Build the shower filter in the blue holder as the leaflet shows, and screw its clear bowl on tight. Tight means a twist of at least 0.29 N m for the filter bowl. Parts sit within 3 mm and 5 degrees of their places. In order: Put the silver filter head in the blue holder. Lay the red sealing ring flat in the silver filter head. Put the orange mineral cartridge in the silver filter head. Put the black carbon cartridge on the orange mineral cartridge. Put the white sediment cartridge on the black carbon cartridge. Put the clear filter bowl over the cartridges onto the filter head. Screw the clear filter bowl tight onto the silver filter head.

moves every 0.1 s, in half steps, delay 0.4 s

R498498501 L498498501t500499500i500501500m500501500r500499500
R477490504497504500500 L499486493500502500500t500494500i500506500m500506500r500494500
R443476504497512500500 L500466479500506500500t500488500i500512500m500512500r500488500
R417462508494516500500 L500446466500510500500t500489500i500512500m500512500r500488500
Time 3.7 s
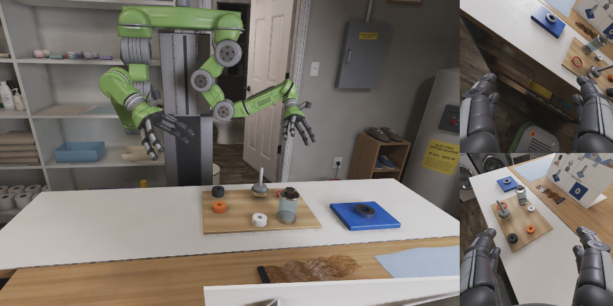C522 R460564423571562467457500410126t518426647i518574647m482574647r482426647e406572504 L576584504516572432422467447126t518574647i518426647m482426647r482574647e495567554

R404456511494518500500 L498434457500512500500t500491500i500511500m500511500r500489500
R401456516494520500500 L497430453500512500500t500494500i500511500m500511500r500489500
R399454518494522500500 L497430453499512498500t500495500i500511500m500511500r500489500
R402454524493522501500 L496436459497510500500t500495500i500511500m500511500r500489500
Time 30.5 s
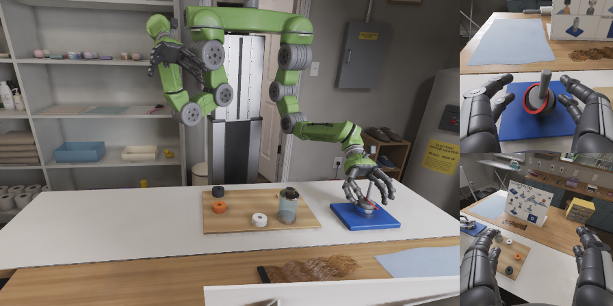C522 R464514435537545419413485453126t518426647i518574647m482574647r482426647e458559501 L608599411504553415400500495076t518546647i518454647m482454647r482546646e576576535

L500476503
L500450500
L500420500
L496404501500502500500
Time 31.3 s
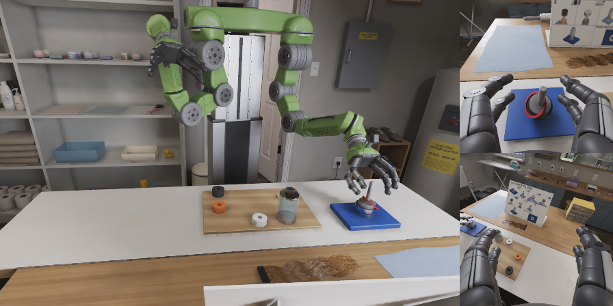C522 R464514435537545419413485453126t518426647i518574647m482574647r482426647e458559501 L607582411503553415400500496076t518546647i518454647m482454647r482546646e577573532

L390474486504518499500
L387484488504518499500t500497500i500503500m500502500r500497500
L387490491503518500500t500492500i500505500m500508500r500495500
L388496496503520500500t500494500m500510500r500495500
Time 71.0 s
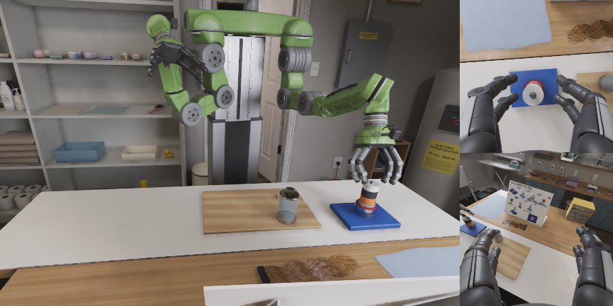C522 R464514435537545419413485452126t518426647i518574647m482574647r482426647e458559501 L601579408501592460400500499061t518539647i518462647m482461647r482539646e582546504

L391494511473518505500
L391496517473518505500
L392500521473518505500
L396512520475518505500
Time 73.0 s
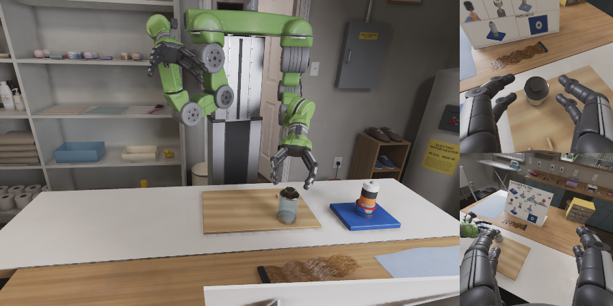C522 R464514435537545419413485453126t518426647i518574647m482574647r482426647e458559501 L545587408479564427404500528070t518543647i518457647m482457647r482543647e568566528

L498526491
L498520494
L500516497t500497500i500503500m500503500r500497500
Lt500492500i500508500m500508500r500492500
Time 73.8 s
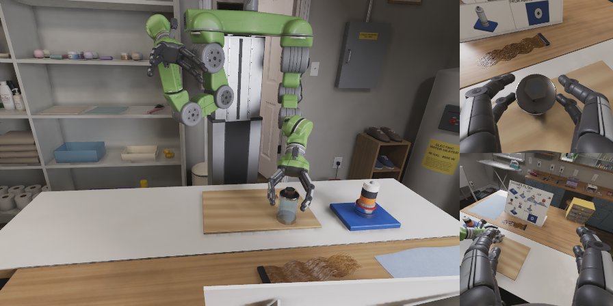C522 R464514435537545419413485452126t518426647i518574647m482574647r482426647e458559501 L543599403478565427404500529062t518539647i518461647m482461647r482539647e568569525

Li500505500m500506500r500495500
Lt500486497i500520495m500521495r500480495
Lt500479494i500532490m500533489r500468490
L501496502t500484495i500524492m500529490r500471491
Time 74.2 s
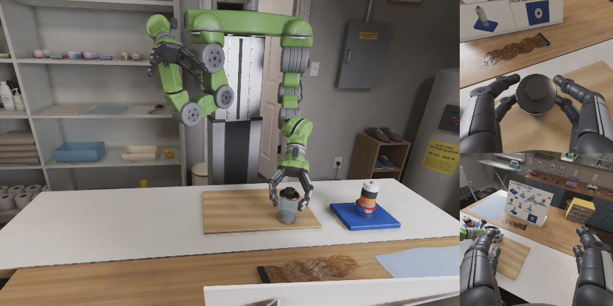C522 R464514435537545419413485453126t518426647i518574647m482574647r482426647e458559501 L543599403478565427404500529053t518535647i518465647m482465647r482535646e568569525

L504478502501500502500t500507502i500490502m500501500r500498500
L508458501t500510503i500486503r500498501
L527436501498496501500t500512504i500483504
L548424501498492501500t500504501i500492501
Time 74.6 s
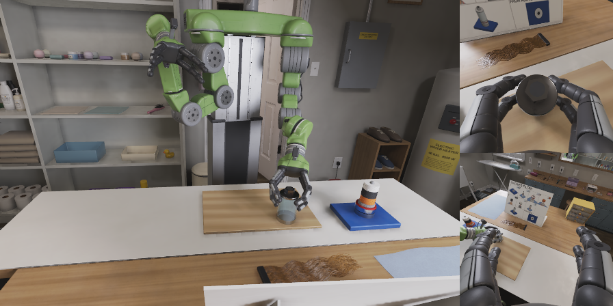C522 R464514435537545419413485452126t518426647i518574647m482574647r482426647e458559501 L543598403478565427404500529027t518523644i518480644m482469646r482533646e568568525

L569424501500490500500t500499500i500500499m500503500r500495500
L584430502502488499500i500503499
L592440503500486500500m500504500r500495499
L598446503500484500500m500505500r500495499
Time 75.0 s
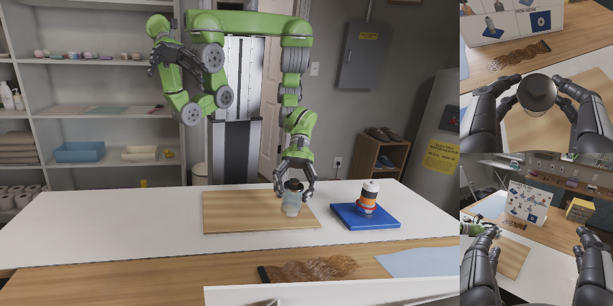C522 R463514435537545419413485452126t518426647i518574647m482574647r482426647e458559501 L551585403480564426403499525052t518533647i518466647m482467647r482534647e569565524

L602452508500484500500r500494499
L603456512500482500500m500506499
L602462518499482498500m500507499r500494499
L602468521500482497500
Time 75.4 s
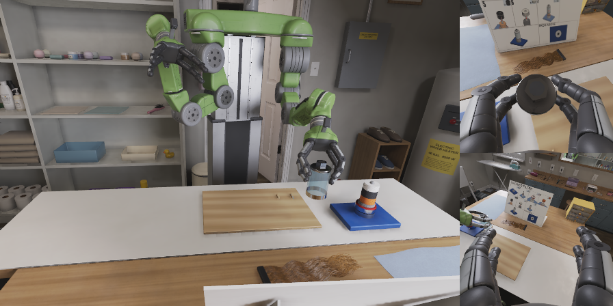C522 R464514435537545419413485452126t518426647i518574647m482574647r482426647e458559501 L570573403488565425401499516047t518532647i518468646m482466647r482533647e572561522

L599478523502484499500m500507499
L589486521500486500500m500508498r500493498
L568500518500488500500
L546510513500492500500m500509498
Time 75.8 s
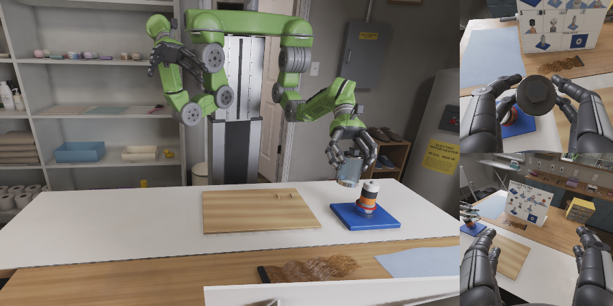C522 R464514435537545419413485452126t518426647i518574647m482574647r482426647e458559501 L589567406496564424400500505047t518531647i518468646m482466647r482533647e576558522

L523510509r500492498
hold
L500500503499498498500
Lm500509498r500491498e502514493
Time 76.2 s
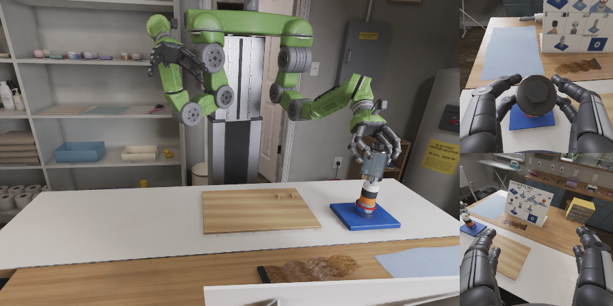C522 R464514435537545419413485452126t518426647i518574647m482574647r482426647e458559501 L604566410502565424400499497047t518531647i518468646m482467647r482533647e579558523

L500498503m500510498
hold
Lr500490498
L500500503m500510498r500490499
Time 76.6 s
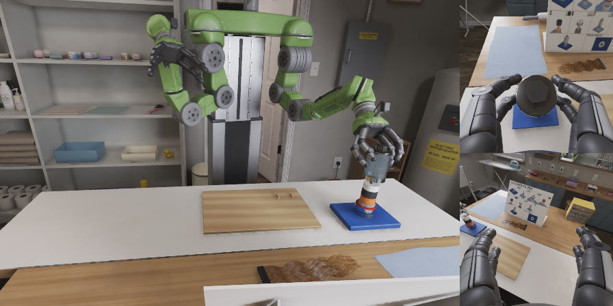C522 R464514435537545419413485452126t518426647i518574647m482574647r482426647e458559501 L605567410503564423400499496047t518531647i518468646m482467647r482533646e579559524

L500506503506500500500m500511498r500489499
L500514503508500501500
L501522502
L501532502m500512498
L500538503r500488498
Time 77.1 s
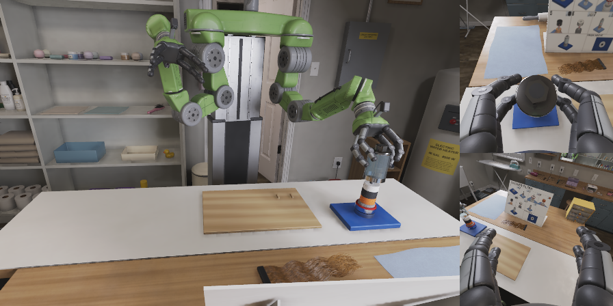C522 R464514435537545419413485452126t518426647i518574647m482574647r482426647e458559501 L605567410503565424400499496047t518531647i518468646m482467647r482533646e579559523

L500540503
L500544503m500512498
L500540503r500487498
L500536503m500513498
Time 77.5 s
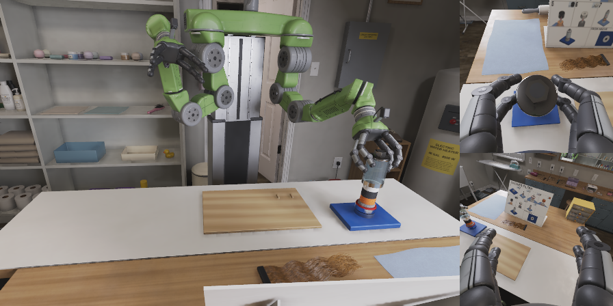C522 R464514435537545419413485452126t518426647i518574647m482574647r482426647e458559501 L606573410503567426400499496047t518531647i518468646m482467647r482533647e579560524

L500530503r500487497
L501524504r500487497
L501516504t500502499i500498500m500511497r500489497
L500508503t500508499i500492500m500505498r500496498
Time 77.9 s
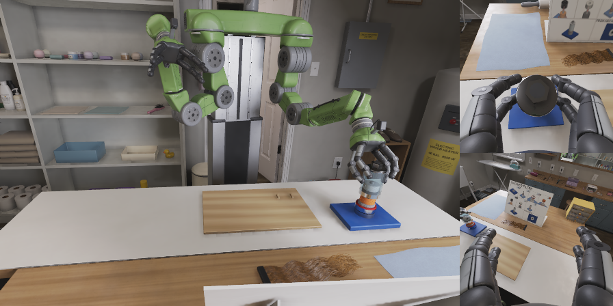C522 R464514435537545419413485453126t518426647i518574647m482574647r482426647e458559501 L606582410503567426400499496047t518531647i518468646m482467647r482533647e578563525

L500502503500498500500t500512500i500488500m500498499r500502499
L500498503500500500500t500510500m500496499r500504499
Lm500495500r500505500e502508493
Lm500493500r500507500
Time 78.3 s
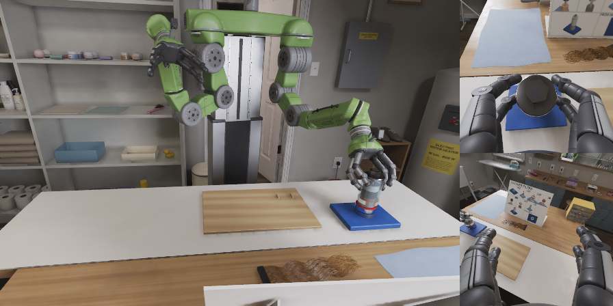C522 R464514435537545419413485452126t518426647i518574647m482574647r482426647e458559501 L606587410503567426400499496049t518532647i518468646m482467647r482533647e578565526

Lm500493501r500507501
Lm500494500
Lm500496500r500504500
L500498500503500500500t500497500i500502500m500501500r500499500
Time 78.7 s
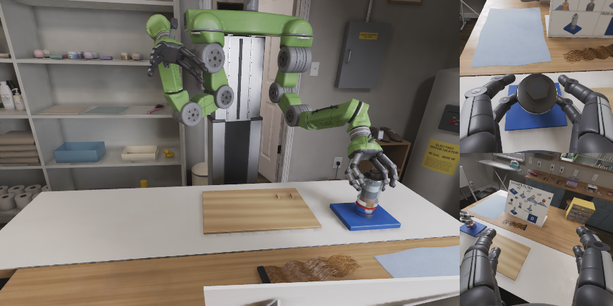C522 R464514435537545419413485452126t518426647i518574647m482574647r482426647e458559501 L606587410503567426400499496070t518544647i518457646m482463646r482537646e578565526

L500500500513500500500t500496500i500506500m500507500r500494500
L500502500524500500500t500498500i500502500m500502500r500498500
L500502500531500502500t500496500i500507500m500506500r500494500
L500502500533500501500t500501500i500499500m500498500r500501500
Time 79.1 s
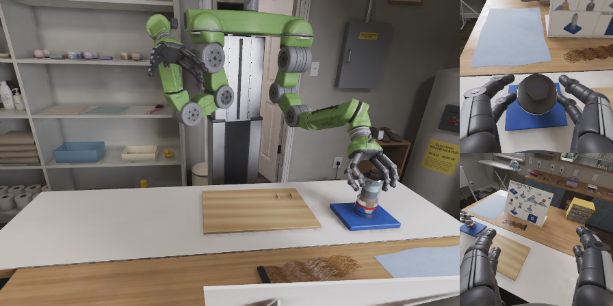C522 R464514435537545419413485452126t518426647i518574647m482574647r482426647e458559501 L606587410503567426400499496071t518544646i518457646m482457646r482543647e578565526

L500502500533500501500t500501500
L498502501534500500500
L500502503534502500500
L500500503533502501500t500497500i500503500m500503500r500497500
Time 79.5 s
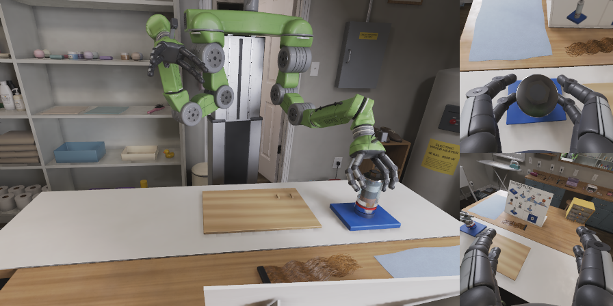C522 R464514435537545419413485453126t518426647i518574647m482574647r482426647e458559501 L606588410502579439400499496062t518540647i518462646m482461646r482539647e581559517

L500500503533500501500t500495500i500504500m500505500r500496500
L500500503533500501500t500499500i500501500m500501500r500499500
L500500503533500501500t500495499i500507499m500507499r500493499
L500500503533500501500t500498500i500502500m500502500r500498500
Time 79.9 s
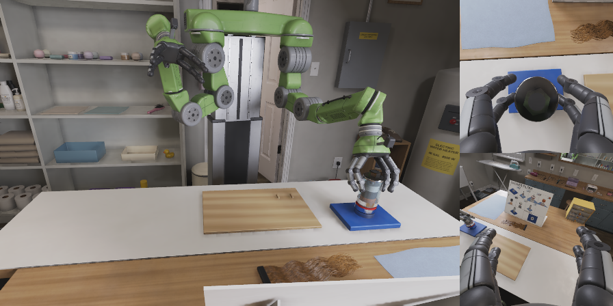C522 R464514435537545419413485453126t518426647i518574647m482574647r482426647e458559501 L605589410501591460400500496066t518541647i518460646m482459646r482540647e583550506

L500498503533500501500i500503500m500503500r500497500e510452438
L500498503530500501500t500494499i500509499m500509499r500491499e510460441
L500498503518500500500t500495500i500505500m500505500r500495500
L500498503507508499500t500495500i500504500m500504500r500495500
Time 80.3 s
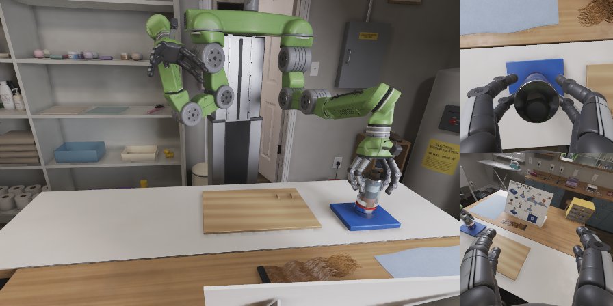C522 R464514435537545419413485453126t518426647i518574647m482574647r482426647e458559501 L605590411500599485400500496055t518536646i518465646m482465646r482535646e585540494

L501498504500544500500t500497501i500503501m500499501r500501501
L501498504500582500500t500496501i500504501
L500500503500602500500t500496500
L498500501500606500500i500505499m500506499r500493498
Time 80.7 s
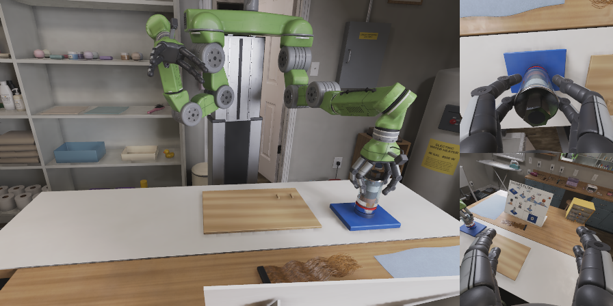C522 R464514435537545419413485453126t518426647i518574647m482574647r482426647e458559501 L605590412500600500400500497045t518531646i518470646m482470646r482530646e586535486

L500500503500606500500t500493498i500511497m500514497r500485497
L501500502500606500500t500488496i500519493m500521494r500478493
L501498502500606500500r500479494
L501498504500606500500m500518495
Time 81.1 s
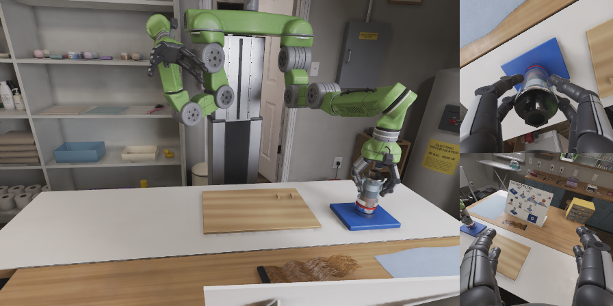C522 R464514435537545419413485453126t518426647i518574647m482574647r482426647e458559501 L605590412500600500415500553038t519527647i518473647m482469647r482531647e586537486

L500498503500606500500i500517495
L501498502500608500500
L501498502500606500500
L501498502500606500500
